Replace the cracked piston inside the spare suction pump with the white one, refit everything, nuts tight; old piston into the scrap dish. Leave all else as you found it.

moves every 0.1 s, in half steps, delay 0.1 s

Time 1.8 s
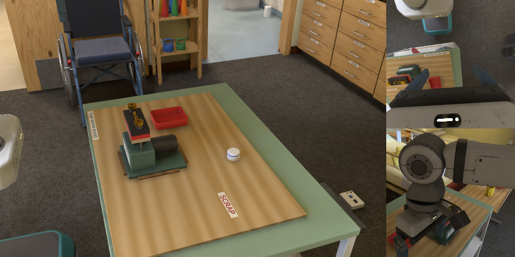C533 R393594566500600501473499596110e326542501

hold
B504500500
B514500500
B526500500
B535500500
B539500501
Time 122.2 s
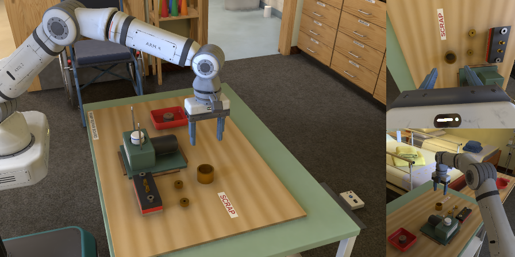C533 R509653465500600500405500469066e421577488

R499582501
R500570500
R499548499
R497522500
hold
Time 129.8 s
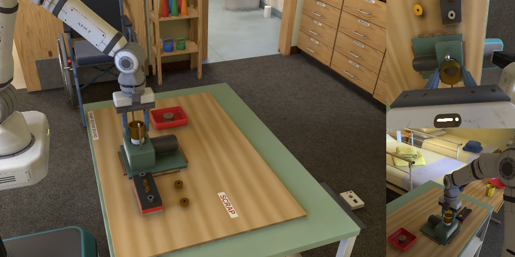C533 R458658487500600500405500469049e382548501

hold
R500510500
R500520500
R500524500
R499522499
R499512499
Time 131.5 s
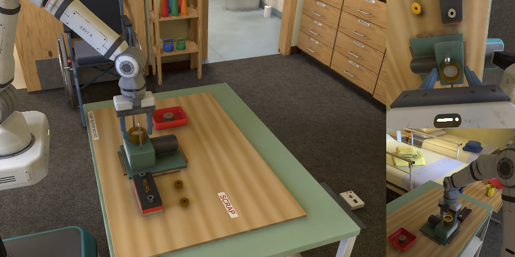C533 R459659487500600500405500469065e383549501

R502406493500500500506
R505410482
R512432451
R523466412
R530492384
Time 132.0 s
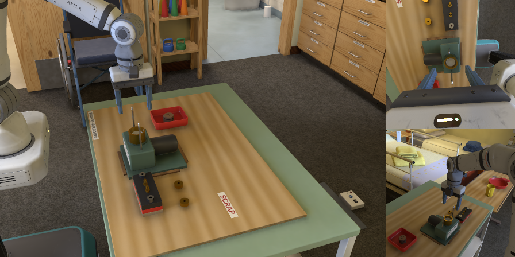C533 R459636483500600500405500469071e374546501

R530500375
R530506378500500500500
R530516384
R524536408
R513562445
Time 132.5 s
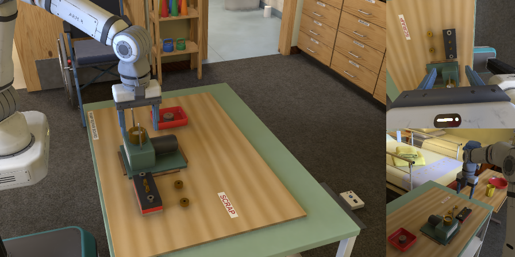C533 R467636451500600500405500469071e387552489

R504582478
R502590493
R501590499
R499590501
R499584501
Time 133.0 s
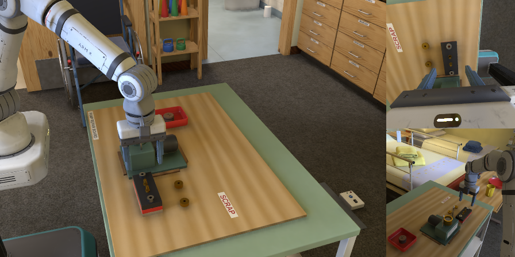C533 R469657443500600500405500469071e395557482

R499572501
R500548500
R500522500
hold
hold
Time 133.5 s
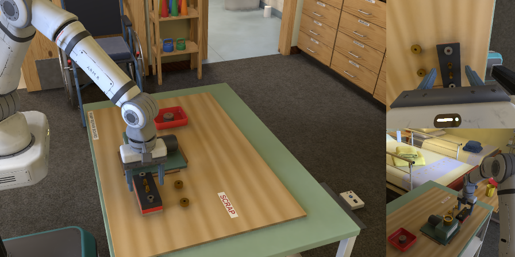C533 R469673443500600500405500469071e401562479

R500512500
R499524501
R499532501
R500534500
R500534500
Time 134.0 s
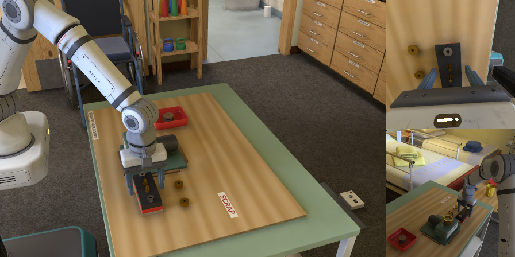C533 R469677444500600500405500469071e403563478

R500530500
R500518500
hold
hold
R500500500500500500460
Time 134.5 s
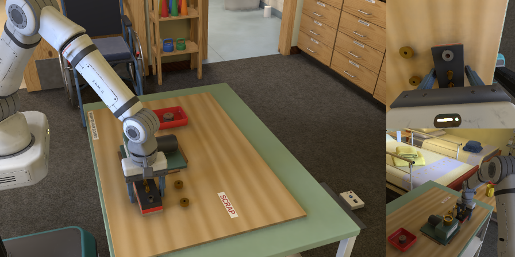C533 R469684443500600500405500469071e406566477

R500500500500500500460
R500500500500500500460
R499498501500500500460
R500498500500500500460
R500498500500500500490
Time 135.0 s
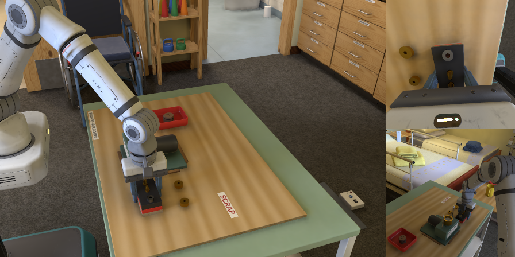C533 R469684444500600500405500469054e406566477

R500498500500500500490
R500498500500500500490
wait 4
R500486500
R500474500
R500462500
R499458499
R499470499
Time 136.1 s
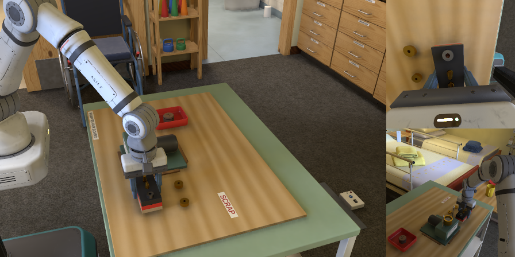C533 R469679444500600500405500469054e404564478

hold
hold
hold
hold
hold
R500468500
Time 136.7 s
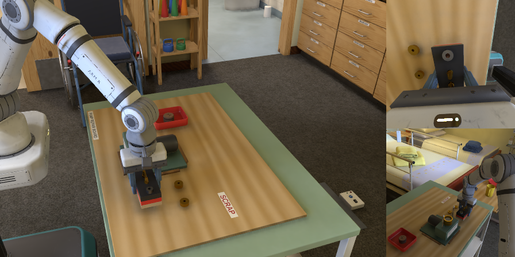C533 R469676443500600500405500469054e402563478

R500436500
R500410500
R500404500
R500400500
R499398501
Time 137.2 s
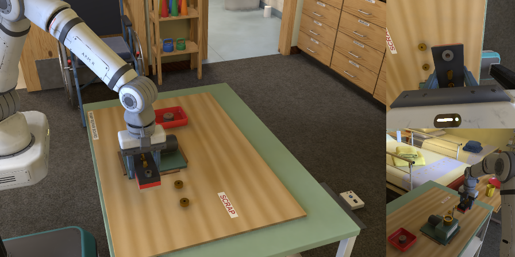C533 R469660443500600500405500469054e396558482

R498400507
R496406517
R489430545
R482456573
R477480591
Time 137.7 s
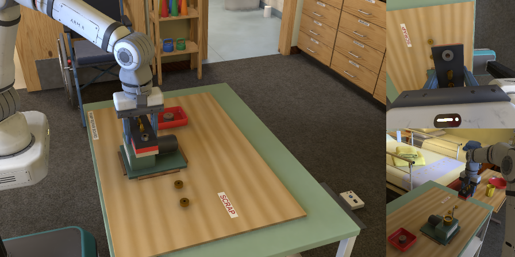C533 R468636448500600500405500469054e387552487

R476492595
R476498595
R477500597
R476502595
R477504588
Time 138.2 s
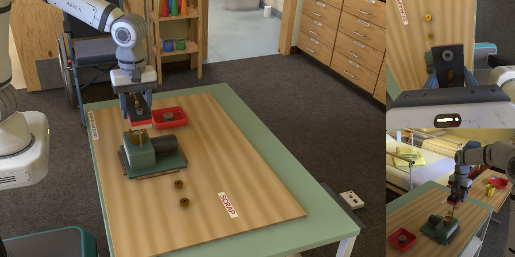C533 R462634473500600500405500469054e377547498

R483520561
R491536532
R498528510
hold
hold
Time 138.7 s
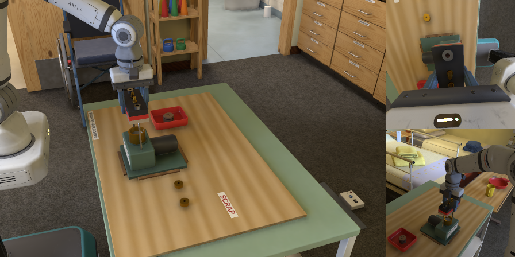C533 R458640487500600500405500469054e374546502

hold
hold
hold
R499502501
R499506501
R500508500
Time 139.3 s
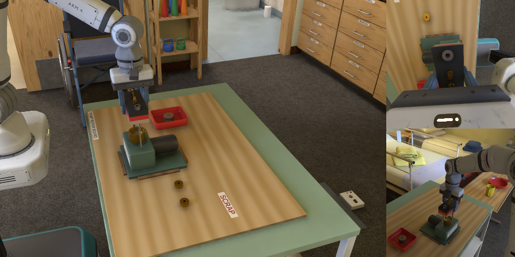C533 R458640487500600500405500469054e374546502

R500508500
hold
R499500501
hold
hold
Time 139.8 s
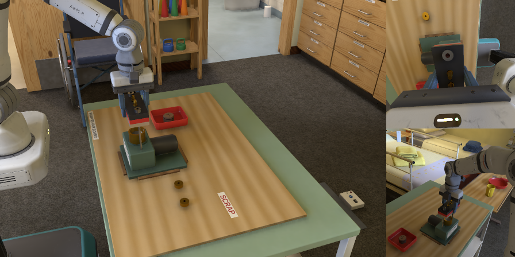C533 R458643488500600500405500469054e375546502

R499508499
R499518499
R500514500
hold
hold
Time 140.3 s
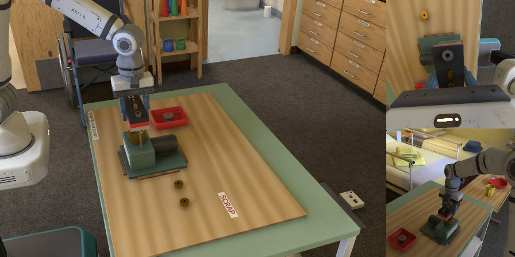C533 R458646487500600500405500469054e376546502

hold
R500506500
R500514500
R499518499
R497516500
R499510501
